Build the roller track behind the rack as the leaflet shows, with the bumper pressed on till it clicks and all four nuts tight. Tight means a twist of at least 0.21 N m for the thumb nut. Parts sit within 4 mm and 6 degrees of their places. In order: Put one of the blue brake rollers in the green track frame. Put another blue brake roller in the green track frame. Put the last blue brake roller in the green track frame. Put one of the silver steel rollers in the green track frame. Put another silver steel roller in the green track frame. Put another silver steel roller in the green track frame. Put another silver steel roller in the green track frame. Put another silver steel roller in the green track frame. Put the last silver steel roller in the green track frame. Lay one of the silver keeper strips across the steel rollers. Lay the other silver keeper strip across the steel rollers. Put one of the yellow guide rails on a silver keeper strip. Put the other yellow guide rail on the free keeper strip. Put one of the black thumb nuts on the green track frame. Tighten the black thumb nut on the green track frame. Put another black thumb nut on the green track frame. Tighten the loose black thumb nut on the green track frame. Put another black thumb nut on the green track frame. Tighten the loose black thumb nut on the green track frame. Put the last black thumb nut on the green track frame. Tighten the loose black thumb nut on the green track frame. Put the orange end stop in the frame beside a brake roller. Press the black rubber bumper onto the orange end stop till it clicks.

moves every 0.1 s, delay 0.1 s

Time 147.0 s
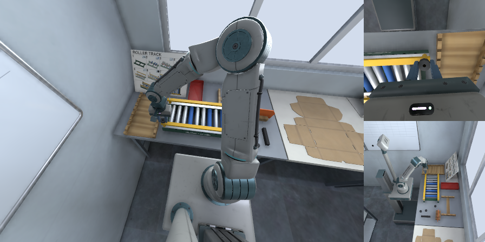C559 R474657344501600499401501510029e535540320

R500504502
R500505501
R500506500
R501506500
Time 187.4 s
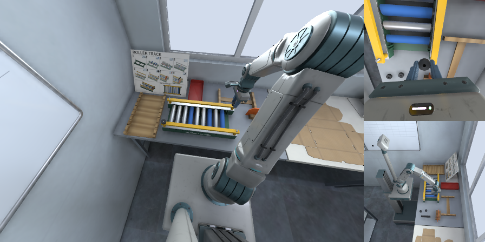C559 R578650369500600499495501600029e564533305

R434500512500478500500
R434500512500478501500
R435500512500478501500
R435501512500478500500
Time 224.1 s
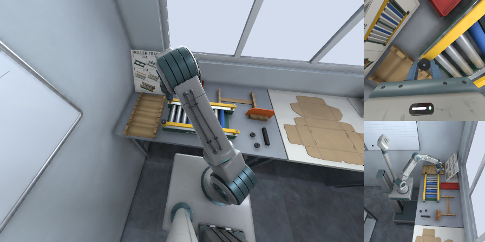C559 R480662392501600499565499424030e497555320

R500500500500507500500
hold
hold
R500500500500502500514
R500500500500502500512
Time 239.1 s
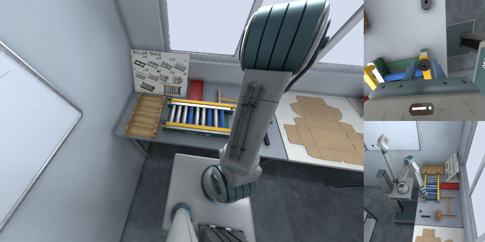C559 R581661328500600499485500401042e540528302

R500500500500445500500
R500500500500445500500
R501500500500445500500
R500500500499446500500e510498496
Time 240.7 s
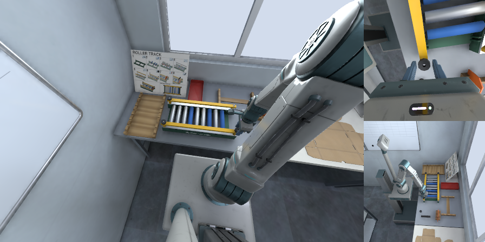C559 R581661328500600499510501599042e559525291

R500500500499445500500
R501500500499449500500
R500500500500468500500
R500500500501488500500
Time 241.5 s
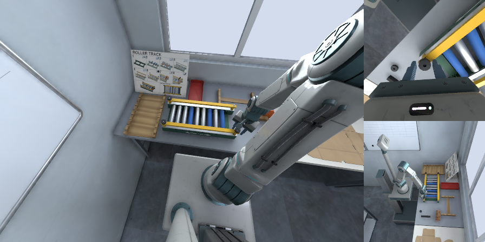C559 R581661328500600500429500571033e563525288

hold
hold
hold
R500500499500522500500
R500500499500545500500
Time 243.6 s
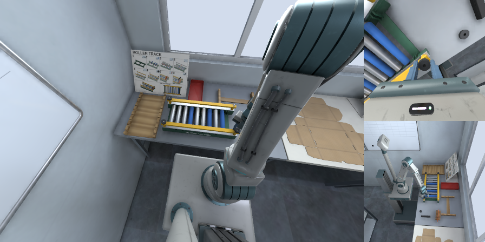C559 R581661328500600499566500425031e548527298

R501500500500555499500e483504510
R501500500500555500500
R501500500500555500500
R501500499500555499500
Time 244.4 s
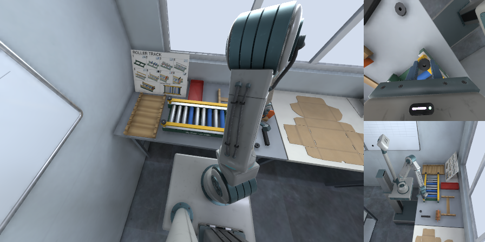C559 R581661328499600499424499435031e535531306

R501501499500555499500
R501501499500551500514
R501501499500533500511
hold
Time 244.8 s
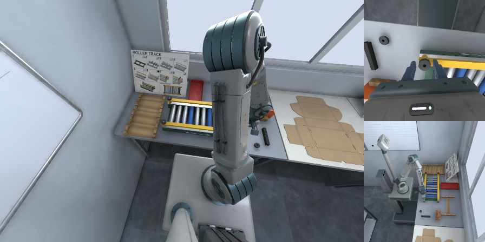C559 R581661328500600500400500498045e526536312

hold
R499500499499496499500
R499500500499478500500
R500500500500458500500
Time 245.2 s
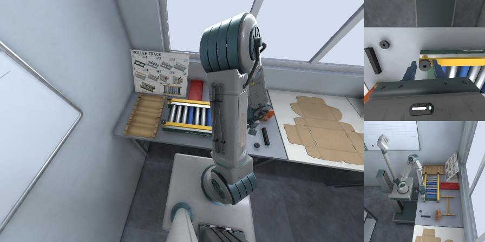C559 R581661328500600499400500507042e524537313

R501499500500447500500
R500499500500445500500
R499500500500444500500
R500500500500445500500
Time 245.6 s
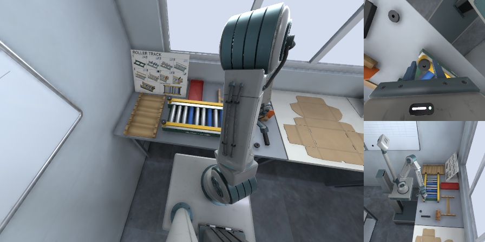C559 R581661328500600499424500435042e532532308

R501500500500445500500
R500499500500445500500
R500499500499445500500
R500500500499445500500
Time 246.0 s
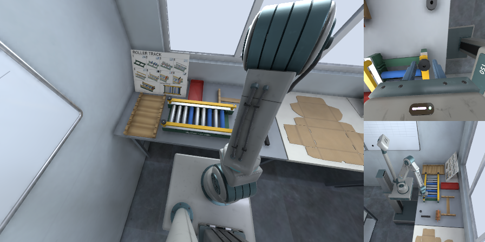C559 R581661328500600500494500400042e540528302

R500500500500445500500e512497494
R500500500500446500500
R500500500500445500500
R500500500499445500500
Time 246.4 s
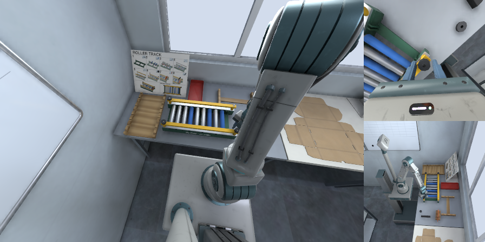C559 R581661328500600500560499420042e545527299

R501500500499445500500
R500500500500445500500
R500500500500445500500
R500499500500445500500
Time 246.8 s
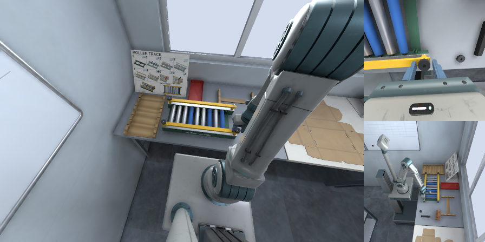C559 R581661328500600500600500497042e551526296

R500499500500445500500
R500500500500446500500
R500500500499446500500
R500500500499445500500
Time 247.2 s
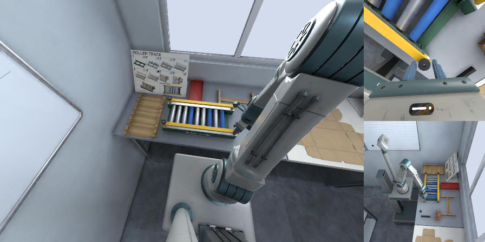C559 R581661328500600500572500569042e555526293

R500500500500445500500
R500500500500445500500
R500500500500445500500
R500500500500445500500
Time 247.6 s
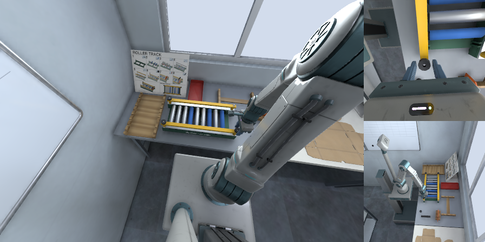C559 R581661328500600499501501600042e560526291

R501500499500445500500e506500496
R500500499500449500500
R499500500500467500500
R500500500
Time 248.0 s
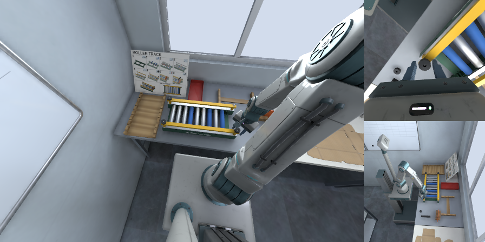C559 R581661328500600499438501578042e563526289

R500500500500498500500
R500500500500500500460
R500500500500500500460
R501500500500501500470
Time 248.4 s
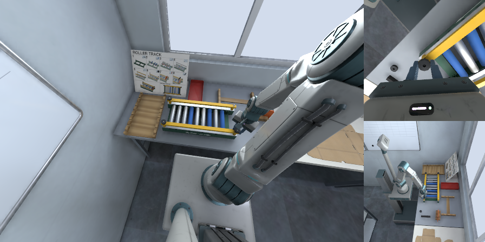C559 R581661328500600499429501570030e563526289

hold
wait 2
R501500500500522500500
R501500500500544500500
R501500500500555500500
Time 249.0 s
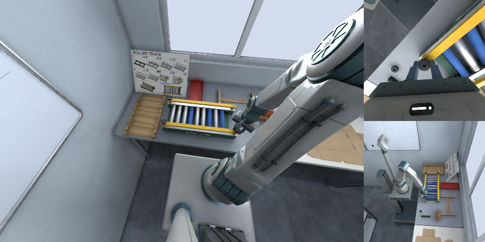C559 R581661328500600499431501572030e563526289

R501500500501556500500
R501500500501556500500
R501500500500555500500
R501500500500555500500
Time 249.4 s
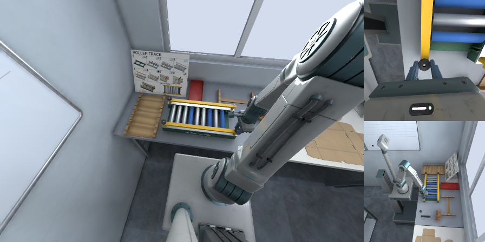C559 R581661328500600499512501599030e559526291

R501500500501555500500
R501500500500555500500
R501500500500555500500
R501500500500556500500
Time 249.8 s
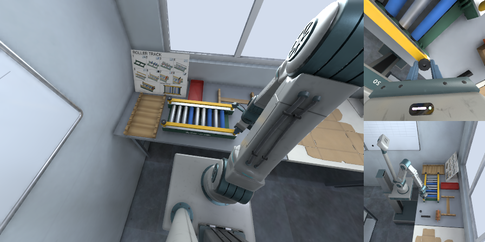C559 R581661328500600499579501561030e556526294

R501500500500556500500
R501500500500555499500e486502508
R501500500500555500500
R501500500500555500500
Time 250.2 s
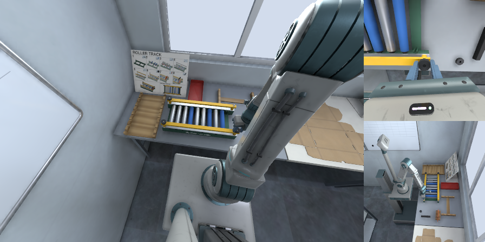C559 R581661328500600499599500486030e551526296

R501500500500555499500
R501500500500555499500
R501500500500555500500
R501500500500555500500e484504510
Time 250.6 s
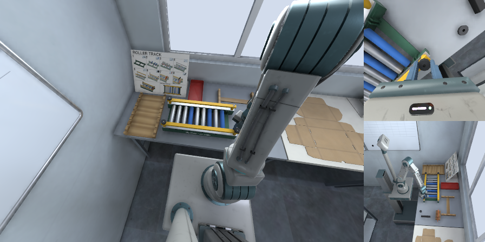C559 R581661328500600499559499419030e546527299

R501500500500555499500
R501500499500555499500
R501501499500555499500
R501501499500555500500
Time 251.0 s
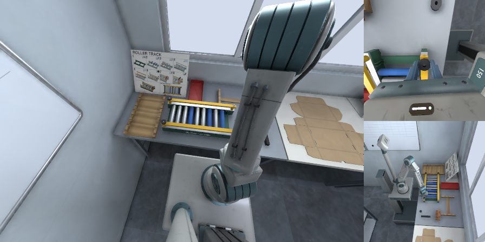C559 R581661328500600499483499401030e540529303

R500501499500555500500
R500501500500555500500e477511515
R500501500500555500500
R500501500500555500500
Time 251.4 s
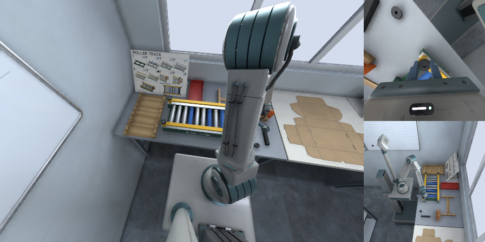C559 R581661328500600499418499443029e532532308

R500501500500551500514
R500501500500533500513
hold
R500500499499502500500
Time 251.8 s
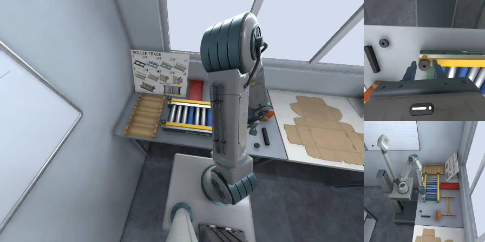C559 R581661328500600500400500507042e525537313

R500500499499496500500
R500500500500477500500
R500500500500457500500
R501500500500447500500
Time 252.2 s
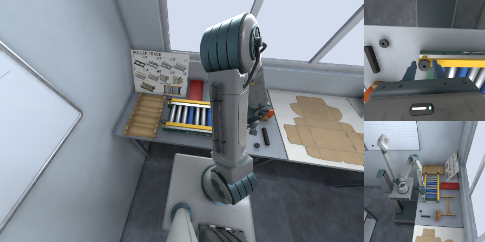C559 R581661328500600499400500504042e526536313

R500500500500445500500
R500499500500445500500
R500499500500445500500
R500500500500445500500
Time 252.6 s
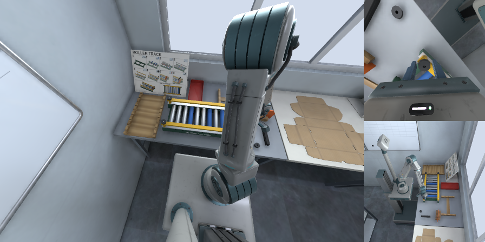C559 R581661328500600499432499427042e534531306

R500500500500445500500
R500500500500446500500
R500500500500446500500
R500500500499445500500
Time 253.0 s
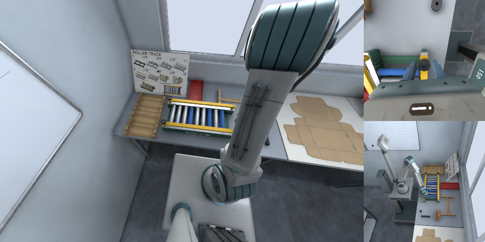C559 R581662328500600500495500400042e542528302

R500499500499445500500
R500499500500445500500e510498494
R500500500500445500500
R500500500500445500500
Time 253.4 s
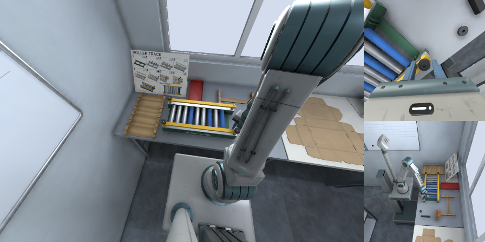C559 R581661328500600499574499433042e547527298

R500500500500445500500
R501500500500445500500
R500500500499445500500
R500500500499445500500
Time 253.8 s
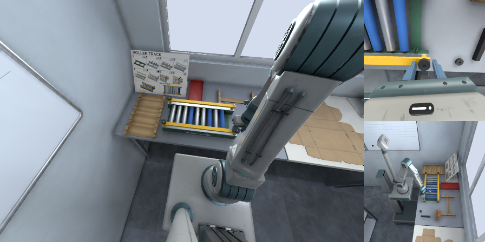C559 R581662328500600500600500507042e552526296

R500500500500445500500
R500500500500445500500
R500500500500446500500
R500500500500446500500
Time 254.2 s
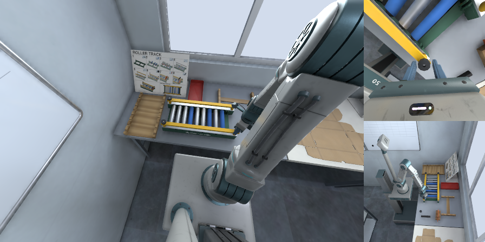C559 R581662328500600499564501576042e557526293

R500499500500445500500
R500499500500445500500
R500500500500445500500
R500500500500445500500
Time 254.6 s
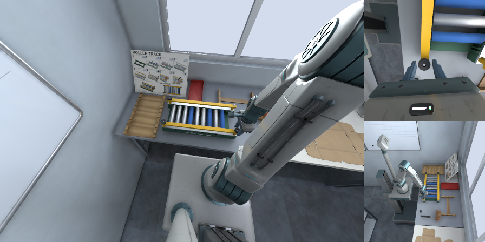C559 R581661328500600499491501600042e561526291

R500500500500449500500
R500500499500467500500
hold
R500500500
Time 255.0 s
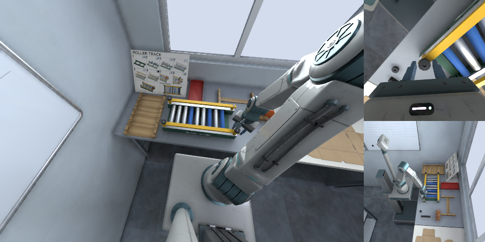C559 R581661328500600499430501572042e564526289

R500500501500500500460
R500500500500500500460
R500500500500500500460
Re496500502
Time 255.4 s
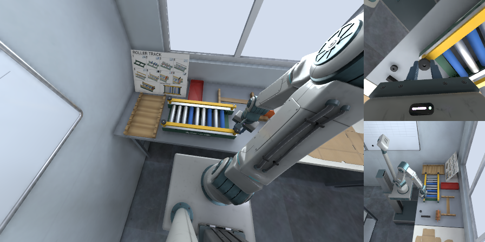C559 R581661328500600499429500570029e564526288

hold
hold
hold
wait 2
R500500499500523500500
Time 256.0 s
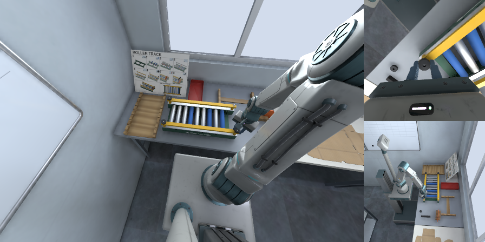C559 R581661328500600499429500570029e563526289

R500500499500545500500
R500500499500555500500
R500500499500555500500
R500500500500555500500
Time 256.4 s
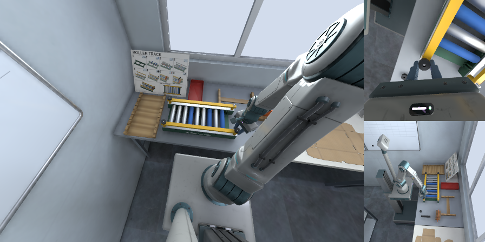C559 R581661328500600499472501596029e561526290

R500500500500555500500
R500500500501555500500
R500500500501555500500
R500500500501555500500
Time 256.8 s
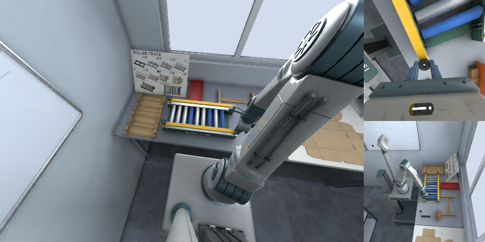C559 R581661328500600499541501591029e557526293

R500500500501555500500
R500500500501555500500
R500500500501555500500e487501508
R501500500501555499500
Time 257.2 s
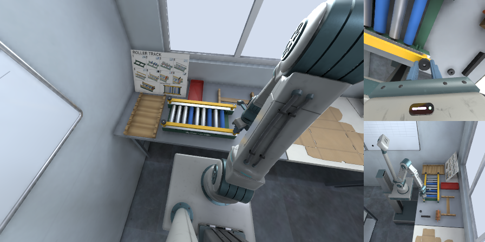C559 R581662328500600499597501525029e554526295

R501500500500555499500
R501500500500555499500
R501500500500555499500
R501500500500555499500
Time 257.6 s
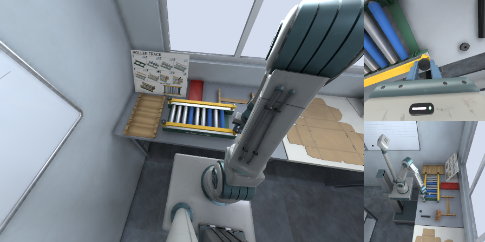C559 R581662328499600499586500448029e548527298

R501501500500555499500
R501501500500555499500
R501501500500555499500
R501501500500555499500
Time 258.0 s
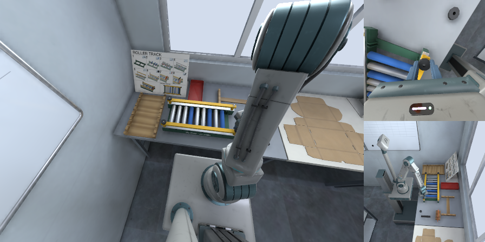C559 R581662328499600499523499403029e543528301

R501501499500555499500
R501501499500555499500e479508513
R501501499500555500500
R501501499500555500500
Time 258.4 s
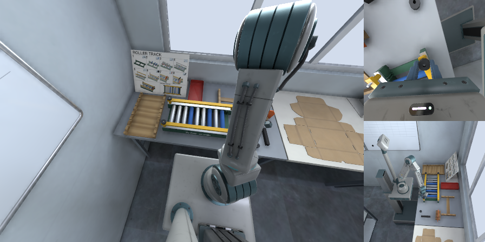C559 R581662328500600500446499416029e536530305

R501501499500555500500
R501501499500555500500
R501501499500551500514
R500501499499532500500
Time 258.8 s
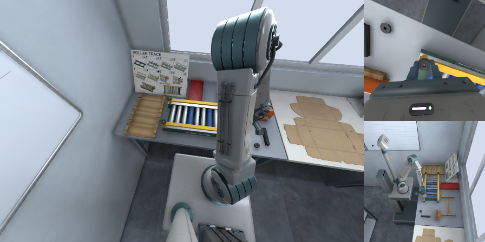C559 R581662328500600500402500480029e528535311

R500501499499512500500
hold
R500500499500496500500
R500500499500478500500
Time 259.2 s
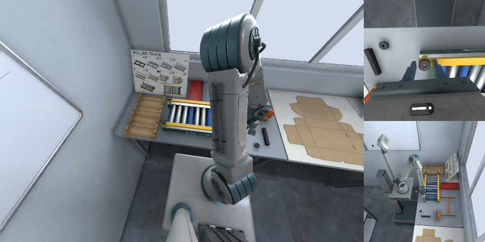C559 R581662328500600499400500509043e525537314

R500500500500458500500e514491489
R500500500500447500500
R500500500500445500500
R500499500500445500500
